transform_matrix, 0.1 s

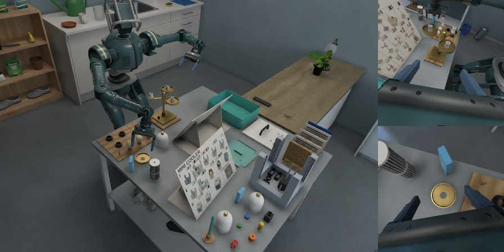R 639 -366 102, 23 -43 -88, -87 -50 1, 109. L 394 263 309, 14 -81 -57, -99 -17 0, 99. Base. Camera 1527 -1063 1193, -48 61 -63, 74 67 8
right matrix: 0.440 -0.868 0.229 0.639 -0.757 -0.496 -0.427 -0.366 0.484 0.015 -0.875 0.102; gripper: 0.109
left matrix: 0.100 -0.986 0.137 0.394 -0.562 -0.169 -0.810 0.263 0.821 0.004 -0.570 0.309; gripper: 0.099
base: 0.000 0.000 0.000

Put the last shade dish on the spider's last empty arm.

right matrix: 0.444 -0.864 0.238 0.639 -0.750 -0.503 -0.430 -0.366 0.491 0.012 -0.871 0.073
left matrix: 0.100 -0.986 0.136 0.394 -0.561 -0.169 -0.810 0.263 0.822 0.004 -0.570 0.309
